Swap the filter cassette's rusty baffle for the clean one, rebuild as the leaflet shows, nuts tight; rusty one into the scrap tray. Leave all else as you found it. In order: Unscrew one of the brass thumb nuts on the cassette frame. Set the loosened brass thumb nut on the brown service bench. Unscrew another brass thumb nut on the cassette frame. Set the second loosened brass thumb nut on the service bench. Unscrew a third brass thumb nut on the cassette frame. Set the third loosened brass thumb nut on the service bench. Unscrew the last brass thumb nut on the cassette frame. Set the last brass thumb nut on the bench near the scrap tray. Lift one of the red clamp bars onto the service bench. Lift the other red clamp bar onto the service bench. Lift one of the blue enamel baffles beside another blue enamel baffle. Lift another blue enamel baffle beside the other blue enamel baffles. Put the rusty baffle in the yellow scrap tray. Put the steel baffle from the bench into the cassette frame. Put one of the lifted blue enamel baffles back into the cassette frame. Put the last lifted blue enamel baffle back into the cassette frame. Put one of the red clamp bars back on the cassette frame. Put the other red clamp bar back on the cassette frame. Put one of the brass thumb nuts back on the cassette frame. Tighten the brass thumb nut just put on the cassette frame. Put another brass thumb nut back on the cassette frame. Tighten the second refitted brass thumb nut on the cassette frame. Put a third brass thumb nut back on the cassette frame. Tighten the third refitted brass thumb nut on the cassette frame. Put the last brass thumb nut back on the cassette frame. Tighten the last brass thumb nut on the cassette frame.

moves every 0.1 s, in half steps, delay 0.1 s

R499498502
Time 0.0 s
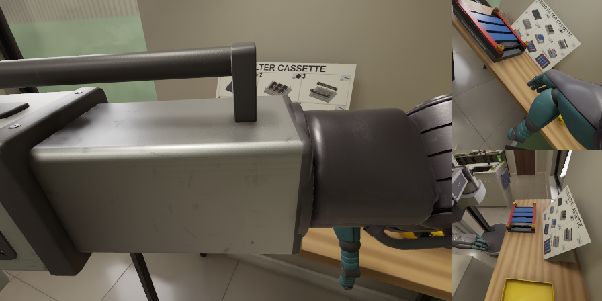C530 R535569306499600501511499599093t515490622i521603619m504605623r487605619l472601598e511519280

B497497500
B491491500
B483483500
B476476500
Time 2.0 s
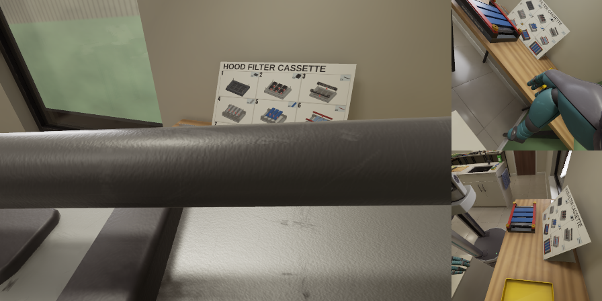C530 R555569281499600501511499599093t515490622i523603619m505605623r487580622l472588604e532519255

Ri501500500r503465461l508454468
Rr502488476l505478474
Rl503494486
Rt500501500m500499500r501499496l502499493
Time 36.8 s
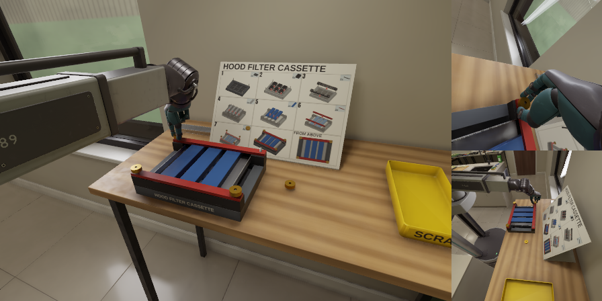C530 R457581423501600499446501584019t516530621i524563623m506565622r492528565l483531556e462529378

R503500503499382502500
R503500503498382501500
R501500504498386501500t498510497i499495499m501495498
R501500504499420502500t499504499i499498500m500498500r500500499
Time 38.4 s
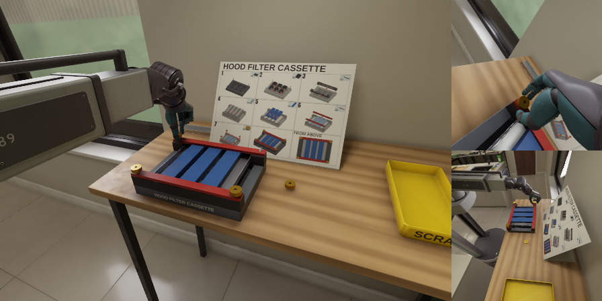C530 R458581423499600499506501600033t515524622i523572623m506571623r491530575l482532566e454529373

R498498501501602498500r500501502l500500504
R499498502501604498500
R499500502499604498500
R501500502499604498500l500501501
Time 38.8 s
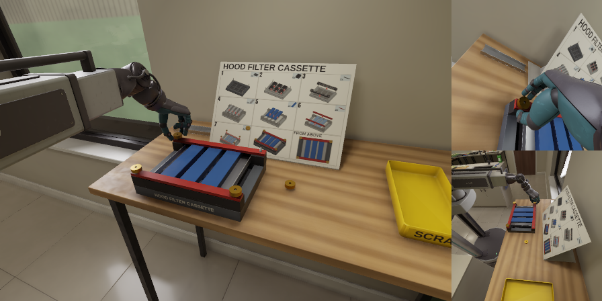C530 R457581423498600500569501572033t515524622i523571623m506571623r491531578l482532570e436529376

R501498504499606498500
R501498504498606499500
R502500501496604499500i500499500
R501500502496604501500t500504500i500495500m501496500
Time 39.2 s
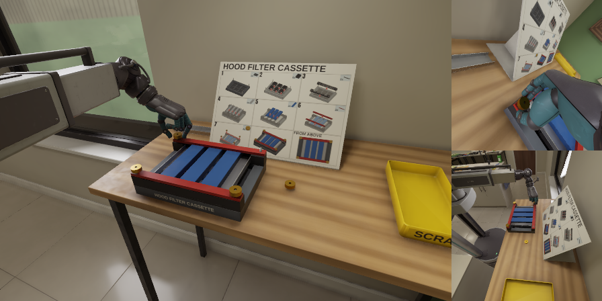C530 R457581423499600501600501491033t515524622i523571623m506571623r491532578l482532570e426529394

R501500502498604501500i500495500
R501500502498572499500t500504500i500494500m500495500
R502500501496530499500t500504500i500494500m500495500
Rt500504500m500495500
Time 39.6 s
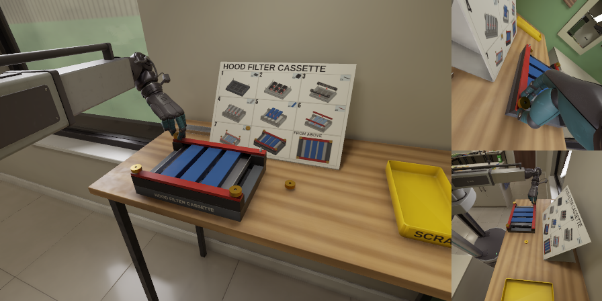C530 R457581423501600502577501436025t515527622i524566623m507567623r491532578l482532570e429529413

R500500500t500501500i500498500m500499500
Rt501505498i500497499m500498498r500499498l500500499
Rt501510497i499495499m499496498r500499496l501499496
R500500500501486502500t501511497i499494499m499495498
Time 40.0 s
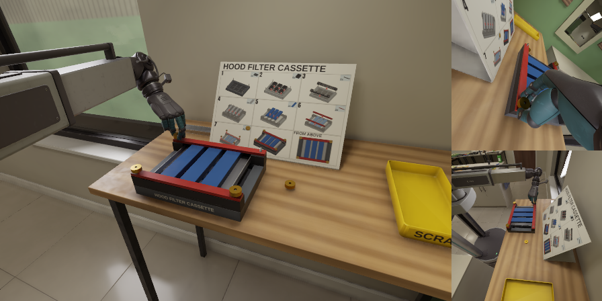C530 R457581423500600500575500434022t515529622i524564623m507566623r491531578l482532569e430529414

R500500500500442500500i499493499m500494498r500499496l502499496
R500498500500400500500t500511496i499492498r500499496l502500496
R502498499500384500500m500494498r500499496l501500496
R502500499499384498500r500499496l501499496
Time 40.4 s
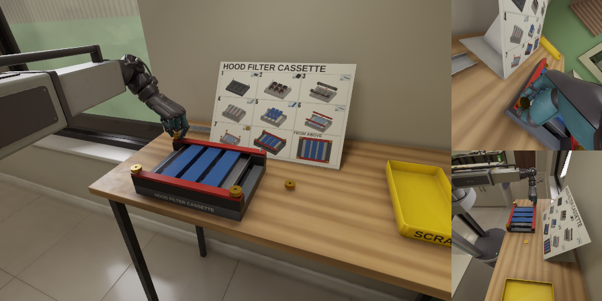C530 R457581423499600500598501480020t516530621i524564623m506565622r491530573l483531564e427529404

R502498499499384498500t500511497r500499496l500499496
R502498499502384499500r500499496l500500496
R502498499502386499500r500499496
R502498499502388499500r500500496l500500498
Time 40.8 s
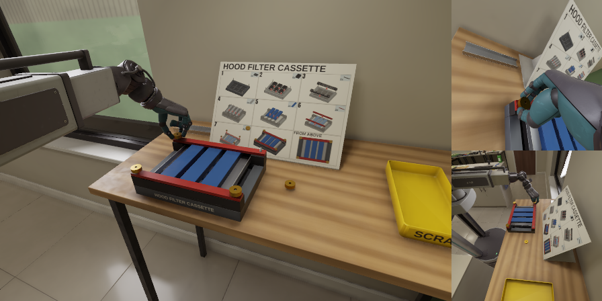C530 R457581423499600499578502563020t516530621i524563623m506565622r492529569l483531559e431529382

R504498499502390499500r500500496
R504500499502392499500
R504500501502390499500r500500497
R504500501501386502500
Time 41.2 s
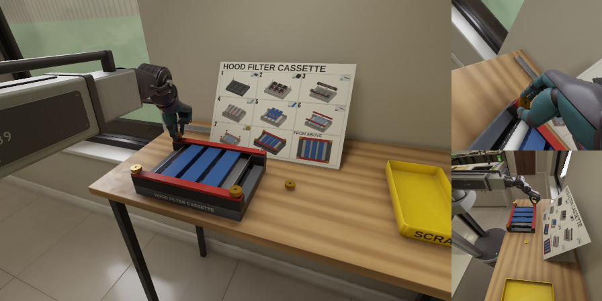C530 R457581423500600499516501599020t516530622i524564623m506565622r492529566l483531557e448529373

R505500503501384502500
R503500503501384502500
R503500503498384501500
R503500503498382501500
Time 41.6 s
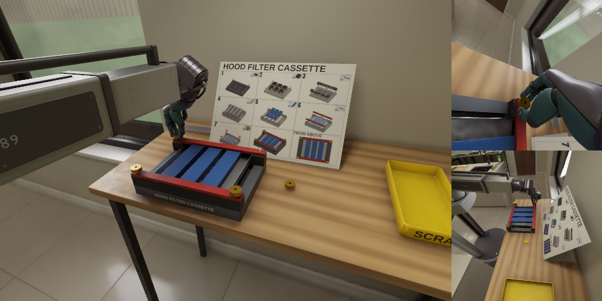C530 R457581423501600500426501568020t516530622i524564623m506565622r492528565l483531557e467529383

R501500502499382502500
R501500502499388502500t499509497i499494499m500496499
R501500504498428501500t500504499i500498500m500499500r500500499
R501500504498478501500t501500500i500501500m500501500r500500501
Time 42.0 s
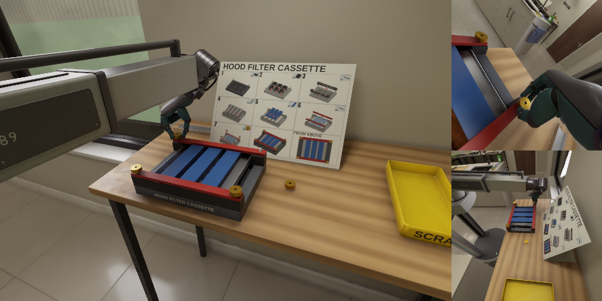C530 R457581423500600501400500491020t516529622i524564623m506565623r492528565l483531557e474529405

R501500502498534501500t500499500r499500500
R502502501498580501500i500501500m500501500r500500499
R502500499500600500500t499499500i500501500m500501500r500500499
R502500499502604499500t500497500i500502500m500503500
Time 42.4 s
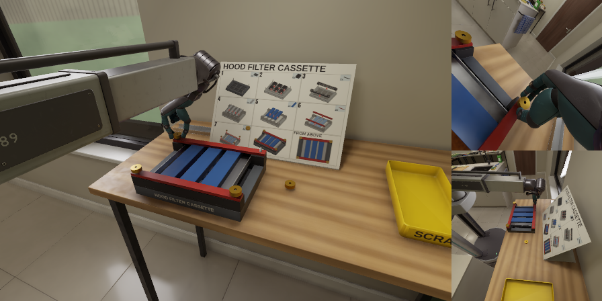C530 R457581423500600499401500517023t517528622i525565623m506566623r492528566l483531557e474529401

R502500499502604501500t500495500i499504500m500504500
R502498499502606501500t500496500
R500498500502604499500t499498500i500503500m500502500r500500503l500499504
R500500500501604498500t499500500i500502500l500501508
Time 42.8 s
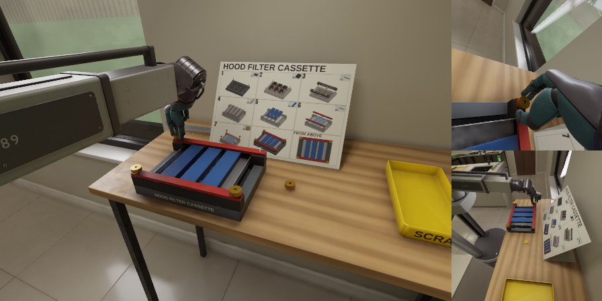C530 R458581423499600499452501588032t516523622i524570623m506570623r492528566l483531557e466529381

R500500500501604498500m500501500r499502507l500500506
R500498500504604499500r499502506l500502509
R498498501504604499500r500501505
R499498502501604498500r500501503
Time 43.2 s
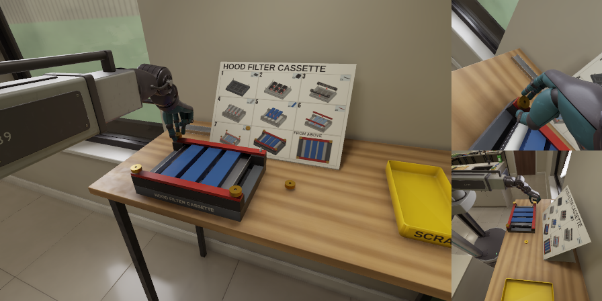C530 R458581423498600499530501596033t515524622i524571623m506571623r491530574l482531565e448529372

R499498502499604498500r500501503
R501498502499606498500l500501502
R501498504499606498500l500501502
R501498504499604498500l500501502
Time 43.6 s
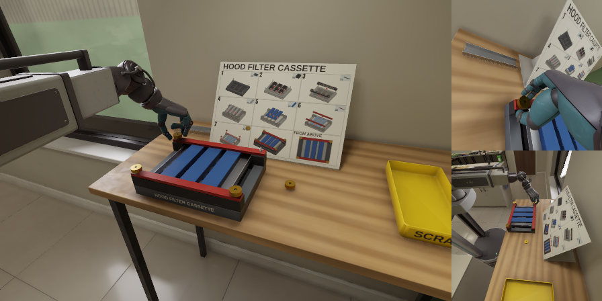C530 R457581423498600500584501554033t515524622i524571623m506571623r491531578l482532569e432529380

R501500502499604498500
R501500502498606499500t500501500i500497500m500499500l500500501
R501500502498606501500t500505500i500493500m500495500
R502500501498600501500i500493500
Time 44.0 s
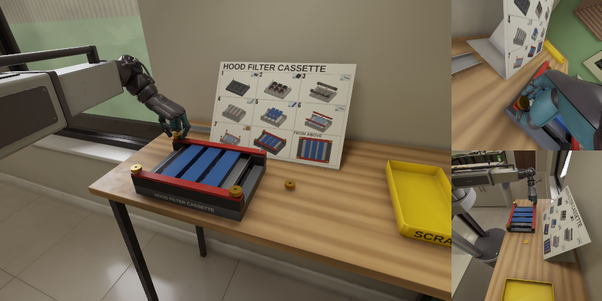C530 R457581423499600501597501477032t515524622i524571623m506571623r491531578l482533570e426529400

R502500501496564501500t500505500i500494499m500495500
R502500501496524501500t500504500i500497500m500495500
Rt500502499i499496499m500499499
Rt501507498i499494499m500498499r500499497l501500498
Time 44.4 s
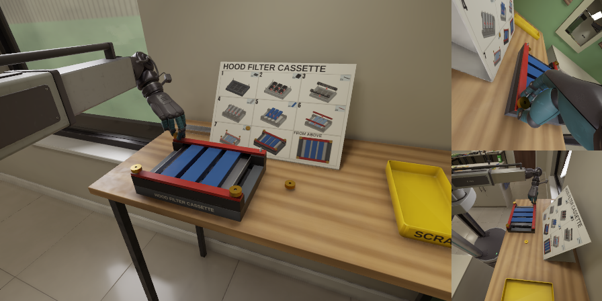C530 R457581423500600501575501434022t515528622i524565623m506565623r491531578l482532570e430529414

R500500500498494501500t501508497r500499496l502499496
R500498500500454500500m500497499r500499496
R500498500500410500500t500509498i499494499m500497499r500499496l502499496
R502498499499388498500t500509498i499493499m500496499r500499496l501499496
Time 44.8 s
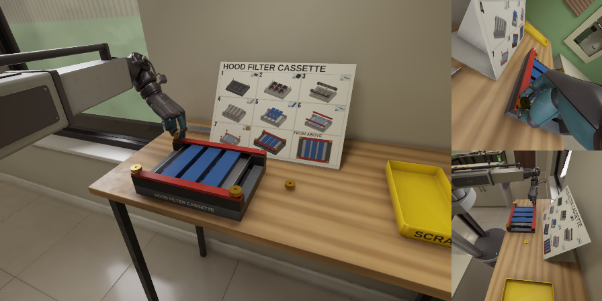C530 R457581423499600500584501445021t516529621i524564623m506565622r492531575l483531567e429529411

R502498499499384498500t500510497i498492498m500495498r500499496l501499496
R502498499502382499500t500511496r500499496l501499496
R502498499502384499500r500499496l501500496
R502498499501386498500r500499496
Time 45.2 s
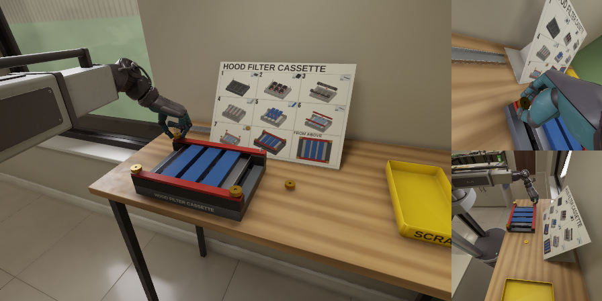C530 R457581423499600499592501539020t516529622i524564623m506565622r492529571l484530561e428529388

R502498499502388499500t500511497r500499496
R504498499502390499500i499492499r500499496l500500498
R504498501502392499500
R504500501500392500500
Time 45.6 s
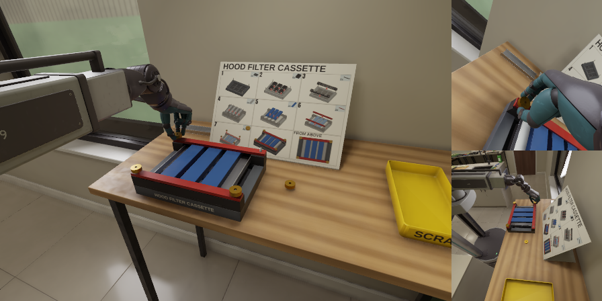C530 R457581423500600499532501595020t516530621i524565623m506565622r492528567l484530558e442529373

R504500501501388502500i499491498r500500497l500501500
R504500501501384502500
R503500503501382502500
R503500503499382502500
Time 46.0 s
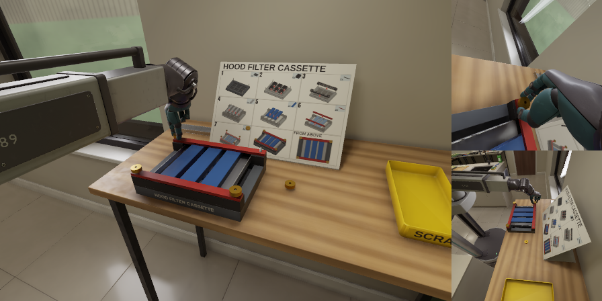C530 R457581423501600499448501586020t516529622i524564623m506565622r492528565l483531557e461529378

R502500501498384501500
R501500502498384501500
R501500502498384501500i499493499r500501499
R501500504499414502500t500505499i499497500m500498500r500500499
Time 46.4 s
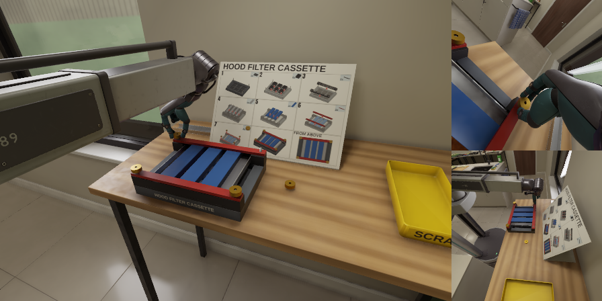C530 R457581423501600501401501514020t515529622i524563623m506565622r492528565l483531557e473529398

R501500504497462503500t501500500i500501500m500501500r500499500
R501500502498518501500t500499500r500499500
R502500501500568500500i500501500m500501500
R502500499500596500500t499499500i500501500m500501500
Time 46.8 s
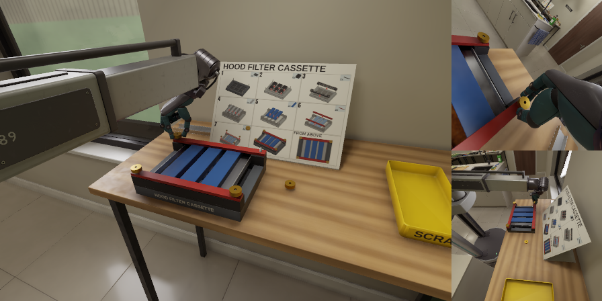C530 R457581423500600500400500502023t516528622i524565623m506566622r492527565l483531557e474529406

R502500499501604502500t500498500i500501500m500502500
R502500499502606501500t500496500i500504500m500504500
R502500499502606499500i500504499m500503500
R502498499502604499500i500504500r500501502l500500502
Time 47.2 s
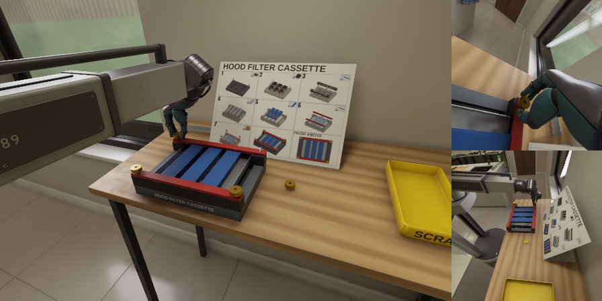C530 R458581423500600499431501572029t516525622i525568623m506569622r492527565l483531557e470529387

R500498500502604499500i499503500m500501500r500500503l500499505
R500500500502606499500m500501500r499502507l499500509
R498498501503604497500l499500505
R499498502501604498500m500501500l500500505
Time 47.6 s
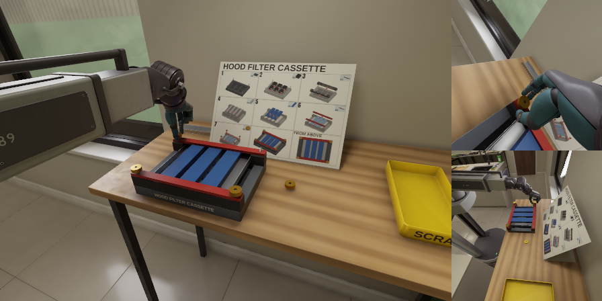C530 R458581423499600499504501600032t515524622i524571623m506571622r492528571l482531563e454529374

R499498502502604499500r500501503l501500505
R499498502501604498500r500501503
R501498502499604498500r500501503l500501502
R501500504499604498500r500501502l500501502
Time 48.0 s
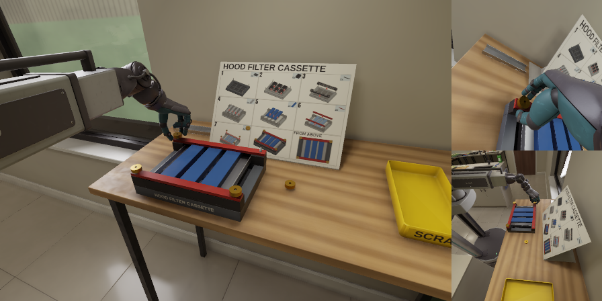C530 R457581423498600500574501567033t516524622i524572623m506571623r492530576l483530567e436528376

R501500502499606498500r500501502l500501502
R501500502499606498500l500501502
R501500502498604499500i500498499l500501502
R501500502498604501500t499504500i500493499m500497500
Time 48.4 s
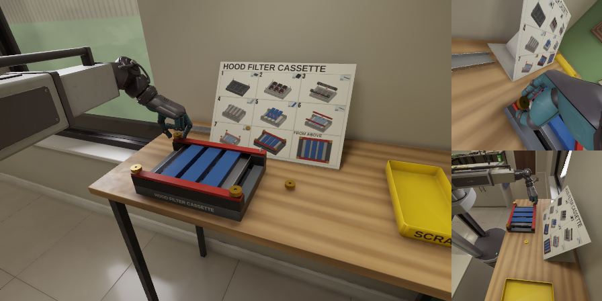C530 R457581423499600501600501493033t516524622i524572623m506571623r492531578l482532569e427529393

R503500503498604501500t499505500i500493500m500494500
R503498503496578501500i500497500m500496500
R501498502496534499500t500504500i500497500m500496500
R500500500498508501500t501500500i500496500m500496501
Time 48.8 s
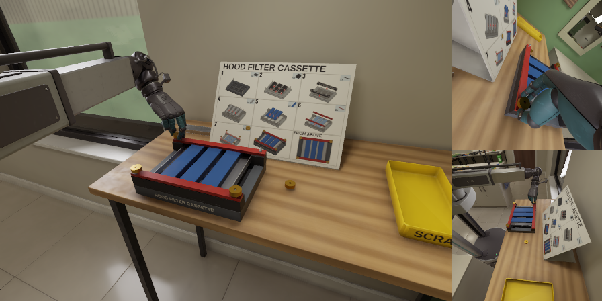C530 R457581423500600501576500435024t514527622i524566623m506567623r492531579l482532570e430529413

Ri500499500m500496500
Rt501505499i500498500m500500499r500500499
R501500502500470500500t501510497i499497499m500499498r500499496l501500498
R501500502500422500500t501512496i499495498m500497498l501499496
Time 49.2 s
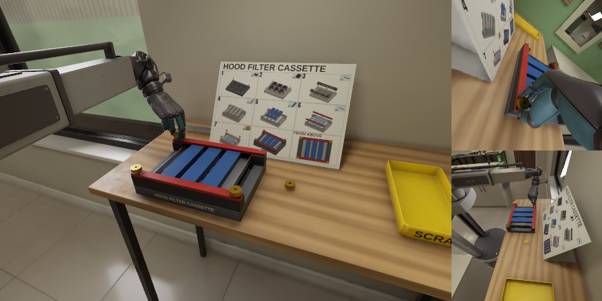C530 R457581423500600500577501437023t515528622i524565623m506565623r492531578l482532570e430529414

R502500499499392498500r500499496l502499496
R501498498499384498500t500510497i499493498m500495498r500499496l502499496
R502498499499384498500i499494499r500499496l501499496
R504498499502382499500t499510497i499493499r500499496l501499496
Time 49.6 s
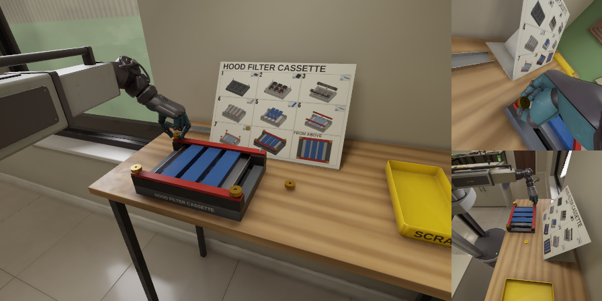C530 R457581423499600499599501511021t516530621i524565623m506565622r492530574l484531565e426529395

R502498499502384499500i499494499m500496499r500499496l501499496
R502498499502388499500r500499496
R504498501502390499500
R504500501502392499500m500495498r500499496l500501499
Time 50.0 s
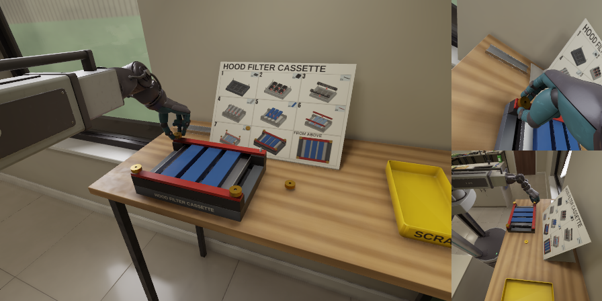C530 R457581423500600498564501577021t515530621i524565623m506566622r492529570l484530560e436528376

R504500501502392499500
R504500501501390502500r500499496l500501499
R505500503501386502500
R503500503501384502500r500500497l500501499
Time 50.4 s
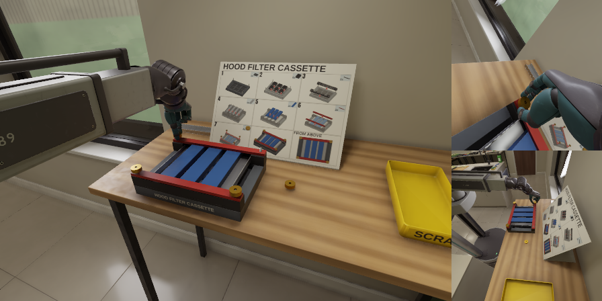C530 R457581423501600499475501597021t515530621i524565623m506565622r492528567l484530558e455528374

R503500503499384502500
R501500504499384502500
R501500504498382501500
R499500504498382501500r500501498
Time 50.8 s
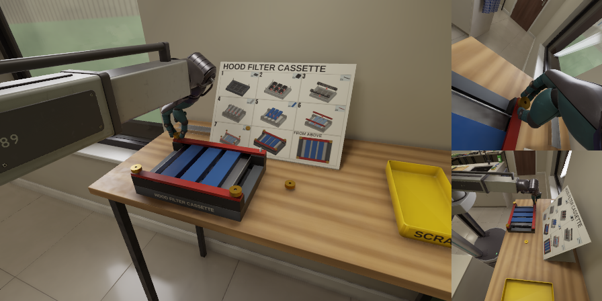C530 R457581423501600501409501542021t515529621i524565623m506565622r492528565l483531557e471529390

R499500502496402501500t499506498i500496499m500497499r500500499
R501500502497446503500t500501500i500499500m500499500r500499500
R501500502499500502500t500499500i500501500m500501500r500500501
R501500502500556500500
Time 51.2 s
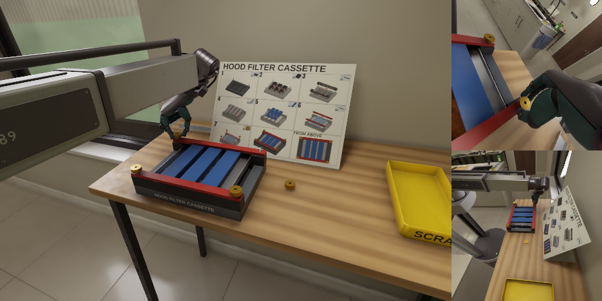C530 R457581423500600500401500487022t515528622i524565623m506565622r492528565l483531557e474529408

R501500502500592500500i500501500m500502500
R502500499501602502500t500499500i500502500m500502500
R504500499501604502500t500497500i500504500m500504500r500500499
R502498499502606499500m500502500
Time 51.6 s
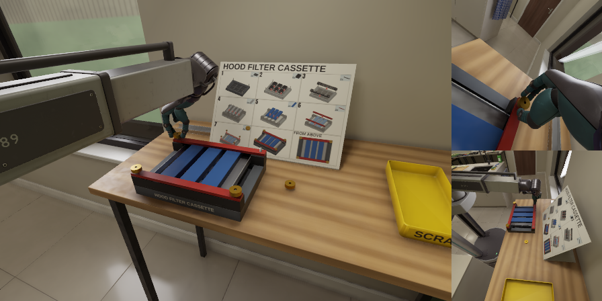C530 R457581423500600499415500552026t515527622i524567623m506567622r492528566l483531557e473529393

R500498500502606499500i500503500m500502500r500500503l500500502
R500500500502606499500m500501501r499501506l499500508
R500500500502604499500t500499500i500501500m500502501l499500506
R500498500502604499500l499501508
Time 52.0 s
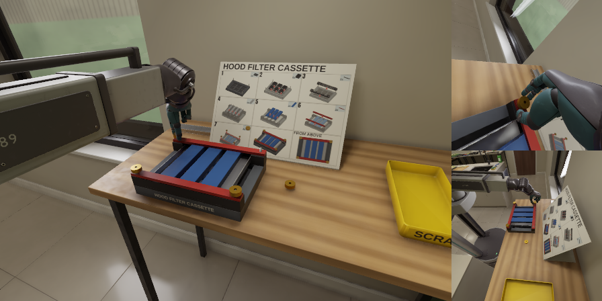C530 R458581423499600499478501598031t515524622i524571623m507570622r492529570l483531562e460528376

R500498500501604498500r500501503
R498498501501604498500r500501503l500501503
R499498502501604498500r500501503l500501502
R499500502501604498500r500501503l500501502
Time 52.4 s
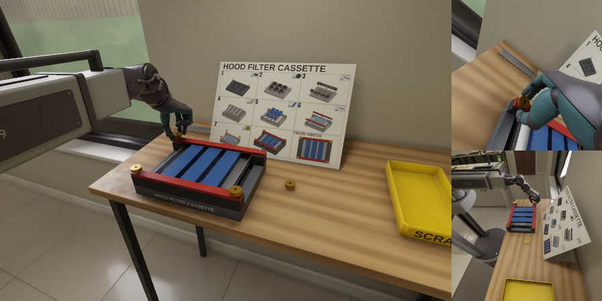C530 R457581423499600499554502584032t515524622i524571623m506571623r492530575l482532567e441528373

R501500504501606498500
R501498504499606498500r500501502l500500503
R501498502499606498500
R501500502500606500500
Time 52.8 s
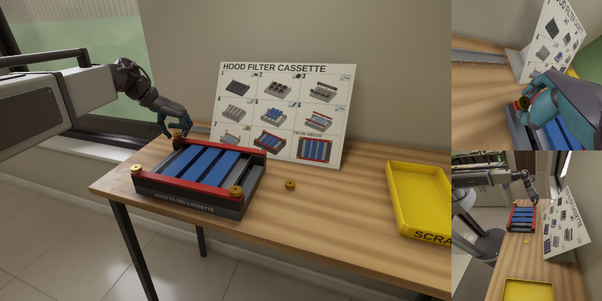C530 R457581423499600500596501529032t515524622i524571623m506571623r492531577l482533569e428528387

R501500502498606501500t500502500i500498500m500497500
R502500501498606501500t500504500i500496500m500495500
R502500501498588501500t500504500i500495500m500495500
R502500501496546499500t500504500i500495500m500495500
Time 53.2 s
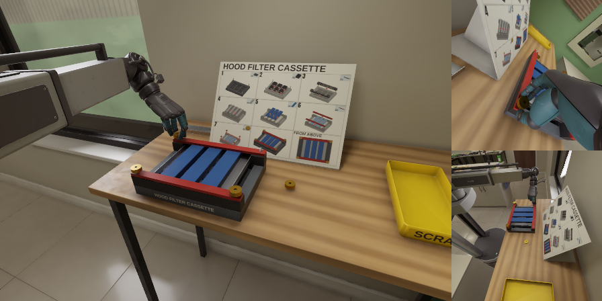C530 R457581423500600502583501444027t515526622i524568623m506568623r492531578l482532570e428528408

Rt500504500i500495500m500495500
R501500502498502501500t500501500i500499500m500499500
Rt501506498i499498499m500498498r500499498l501500499
R501500502500482500500t501510497i499496499m499496498r500499496l502499496
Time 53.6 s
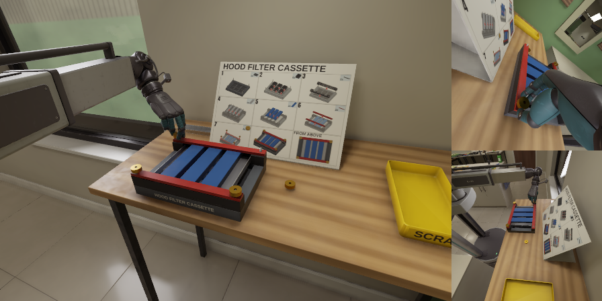C530 R457581423500600500575500434023t515527622i524566623m507565623r492531578l482532570e430529414

R502500499500436500500t501511497i499495499m499494498
R502500499500400500500t501511497i499493499m500493498r500499496l502499496
R502498499500386500500r500499496l501499496
R502498501500384500500r500499496l501499496
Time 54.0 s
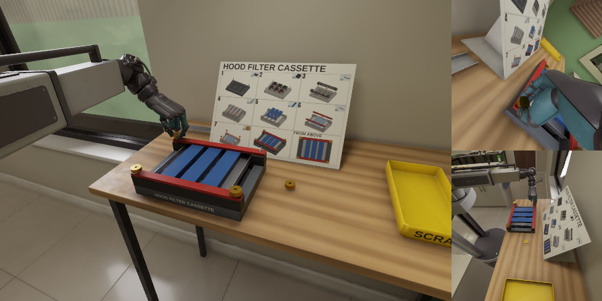C530 R457581423499600500598501483020t515530621i524566623m506564623r492530574l483531565e426529403

R502500501502384499500i499493498r500499496l501499496
R501500502502386499500r500499496l501500496
R501500502502388499500r500499496
R502500501502388499500r500499496l500500498
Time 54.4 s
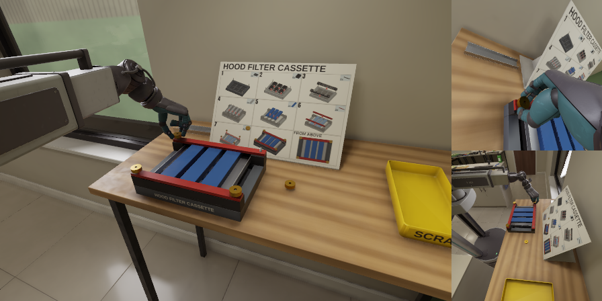C530 R457581423499600498576501565020t515530622i524565623m506564623r492529570l484530560e432528381

R502500501502392499500r500499496l500500498
R502500501500394500500
R502500501501390502500
R501500502501386502500t499510497r500500497l500501499
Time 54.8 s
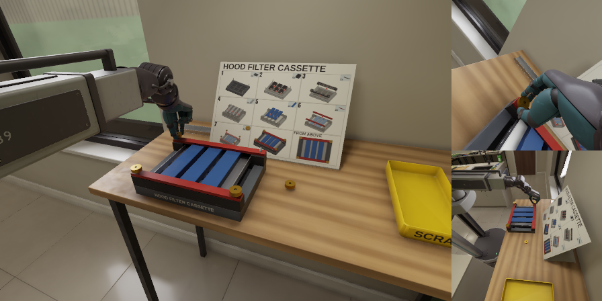C530 R458581423501600498503502600020t516530621i524565623m506564623r492528566l483530557e448528373

R501500502501384502500
R501500502499384502500
R501500502497384503500
R501502502497384503500
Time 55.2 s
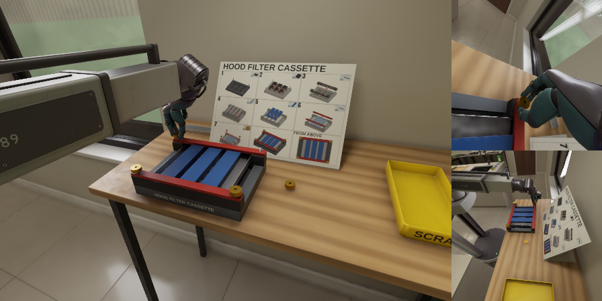C530 R457581423502600500425501566020t515530621i524565623m506564623r492528564l483531556e467528383

R500502500497382503500
R500500500496392501500
R501496502496432501500
R501492502
